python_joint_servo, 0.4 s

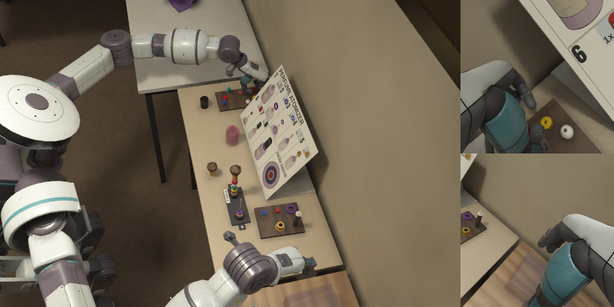R joints 126 91 -60 105 89 -83 14, 620 -598 296, 0 0 -100, 100 0 0, 119, tips 21 -14 152, 30 130 154, 6 130 155. L joints 118 41 -79 73 77 -55 8, 980 234 36, 2 -1 -100, -91 41 -3, 16, tips 24 -33 133, 25 -84 135, 9 -54 93. Torso joints 275. Camera 306 -910 1409, 26 53 -81, 91 -41 3
right.servo_j([2.203, 1.583, -1.042, 1.825, 1.548, -1.453, 0.246])
right.gripper.move(0.119)
right.move_thumb(0.021, -0.014, 0.152)
right.move_index(0.030, 0.130, 0.154)
right.move_middle(0.006, 0.130, 0.155)
left.servo_j([2.061, 0.716, -1.376, 1.271, 1.351, -0.966, 0.143])
left.gripper.move(0.016)
left.move_thumb(0.024, -0.033, 0.133)
left.move_index(0.025, -0.084, 0.135)
left.move_middle(0.009, -0.054, 0.093)
torso.move(0.275)

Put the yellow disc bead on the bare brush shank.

left.servo_j([2.048, 0.717, -1.380, 1.284, 1.334, -0.952, 0.160])
left.move_index(0.025, -0.083, 0.135)
